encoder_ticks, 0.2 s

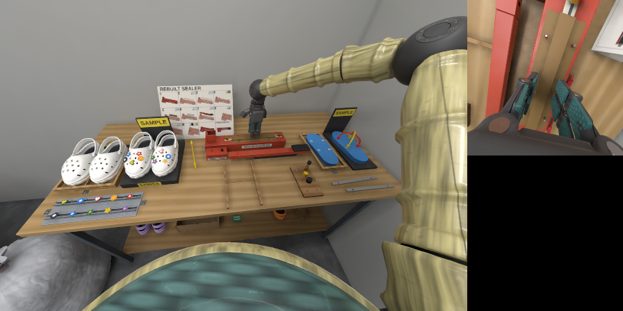R joints 119 19 46 87 -57 -62 -52, 829 -54 96, 0 0 -100, 98 19 0, 36. Torso joints 579. Base. Camera 131 6 610, 70 5 -71, 7 -100 0
3408,2260,2575,3039,1405,1341,1457,36,579,0,0,2048

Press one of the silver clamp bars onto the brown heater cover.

3432,2270,2590,3039,1417,1308,1450,36,579,0,0,2048
